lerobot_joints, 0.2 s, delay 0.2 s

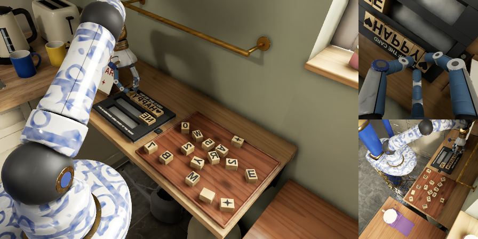R joints -28 57 30 62 -37 83 -31, 500 323 57, 0 -33 -94, 0 94 -33, 25, tips 0 -18 144, 22 9 146, -19 8 146. Torso joints 583. Base. Camera 20 -359 605, 57 51 -65, 69 -72 4
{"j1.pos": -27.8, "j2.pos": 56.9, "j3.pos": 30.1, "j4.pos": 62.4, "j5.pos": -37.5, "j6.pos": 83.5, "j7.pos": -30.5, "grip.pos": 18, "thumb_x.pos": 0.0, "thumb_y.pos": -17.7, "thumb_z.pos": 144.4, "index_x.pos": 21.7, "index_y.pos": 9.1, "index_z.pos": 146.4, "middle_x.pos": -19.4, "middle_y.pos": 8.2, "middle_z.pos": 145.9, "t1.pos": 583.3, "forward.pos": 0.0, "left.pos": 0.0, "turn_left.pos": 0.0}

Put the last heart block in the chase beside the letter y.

{"j1.pos": -27.8, "j2.pos": 57.1, "j3.pos": 29.8, "j4.pos": 62.7, "j5.pos": -37.7, "j6.pos": 82.6, "j7.pos": -30.1, "grip.pos": 7, "thumb_x.pos": 0.0, "thumb_y.pos": -17.1, "thumb_z.pos": 144.5, "index_x.pos": 13.6, "index_y.pos": 7.9, "index_z.pos": 143.7, "middle_x.pos": -13.1, "middle_y.pos": 7.6, "middle_z.pos": 143.7, "t1.pos": 583.3, "forward.pos": 0.0, "left.pos": 0.0, "turn_left.pos": 0.0}
